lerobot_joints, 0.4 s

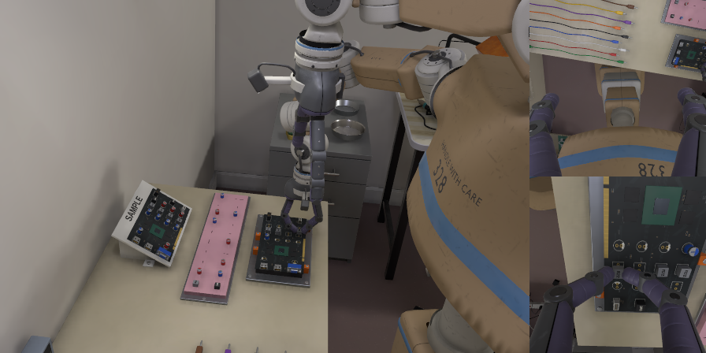R joints 60 67 -88 120 -72 -23 151, 253 -379 46, 0 0 -100, 98 -21 0, 7, tips 0 -11 146, 0 12 146. L joints 158 -16 -133 74 -31 78 -72, 347 9 470, 0 0 -100, 0 -100 0, 126, tips 0 75 146, 0 -74 147. Torso joints 571. Base. Camera 493 626 848, -12 -83 -54, -99 11 6
{"right_j1.pos": 60.5, "right_j2.pos": 66.6, "right_j3.pos": -88.3, "right_j4.pos": 119.7, "right_j5.pos": -72.4, "right_j6.pos": -23.1, "right_j7.pos": 151.3, "right_grip.pos": 5, "right_thumb_x.pos": 0.0, "right_thumb_y.pos": -11.5, "right_thumb_z.pos": 145.6, "right_index_x.pos": 0.0, "right_index_y.pos": 12.0, "right_index_z.pos": 146.4, "left_j1.pos": 157.9, "left_j2.pos": -15.6, "left_j3.pos": -133.2, "left_j4.pos": 74.1, "left_j5.pos": -31.3, "left_j6.pos": 77.6, "left_j7.pos": -72.3, "left_grip.pos": 100, "left_thumb_x.pos": 0.0, "left_thumb_y.pos": 74.6, "left_thumb_z.pos": 146.0, "left_index_x.pos": 0.0, "left_index_y.pos": -74.1, "left_index_z.pos": 146.5, "t1.pos": 570.6, "forward.pos": 0.0, "left.pos": 0.0, "turn_left.pos": 0.0}

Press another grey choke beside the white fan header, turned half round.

{"right_j1.pos": 59.9, "right_j2.pos": 66.2, "right_j3.pos": -88.5, "right_j4.pos": 119.1, "right_j5.pos": -71.8, "right_j6.pos": -23.5, "right_j7.pos": 150.9, "right_grip.pos": 0, "right_thumb_x.pos": 0.0, "right_thumb_y.pos": -3.0, "right_thumb_z.pos": 142.0, "right_index_x.pos": 0.0, "right_index_y.pos": -1.7, "right_index_z.pos": 140.6, "left_j1.pos": 157.9, "left_j2.pos": -15.6, "left_j3.pos": -133.2, "left_j4.pos": 74.1, "left_j5.pos": -31.3, "left_j6.pos": 77.6, "left_j7.pos": -72.3, "left_grip.pos": 100, "left_thumb_x.pos": 0.0, "left_thumb_y.pos": 74.6, "left_thumb_z.pos": 146.0, "left_index_x.pos": 0.0, "left_index_y.pos": -74.1, "left_index_z.pos": 146.5, "t1.pos": 570.6, "forward.pos": 0.0, "left.pos": 0.0, "turn_left.pos": 0.0}
